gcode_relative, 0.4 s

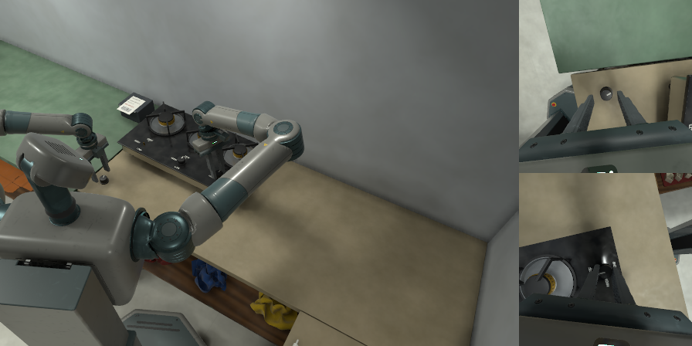R 535 -280 991, -18 -16 -97, -68 73 0, 29. L 551 202 909, 0 0 -100, 92 -40 0, 56. Base. Camera -449 -463 2116, 66 2 -75, 7 -100 4

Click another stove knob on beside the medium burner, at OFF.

T1 G91 G1 X-0.6 Y-1.6 Z0.0 A0.0 B0.0 C0.0 S19.4
T2 G91 G1 X0.0 Y-0.8 Z0.1
